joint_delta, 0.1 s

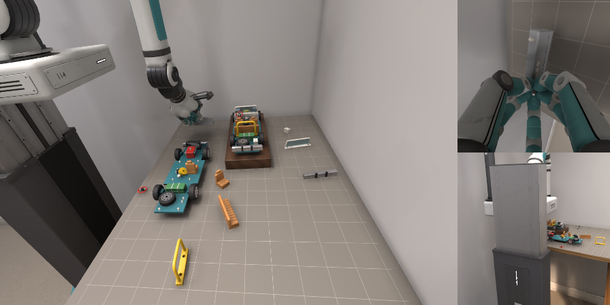R joints -9 46 135 111 38 42, 396 202 83, 10 59 -80, -78 -45 -43, 4, tips 0 -10 144, 10 -3 144, 6 8 144, -5 8 144, -9 -3 144. Torso joints 806. Base. Camera 571 -560 406, -6 84 -55, 99 0 -11

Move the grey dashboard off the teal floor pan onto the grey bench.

R503561464506540487496t500508496i487504492m492489492r507490493l513506491 B500500500
